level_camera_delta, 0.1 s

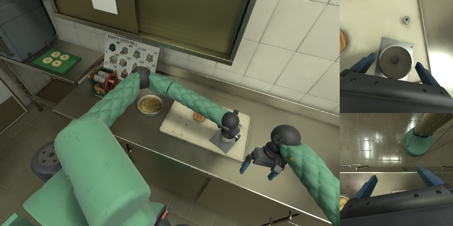R 387 730 275, -15 96 -25, -98 -11 16, 110. L 386 915 586, 28 92 27, 70 0 -71, 110. Base. Camera 999, 4 79 62, 100 -5 0

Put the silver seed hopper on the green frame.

R500500500 L500511500500500500460 B500500500
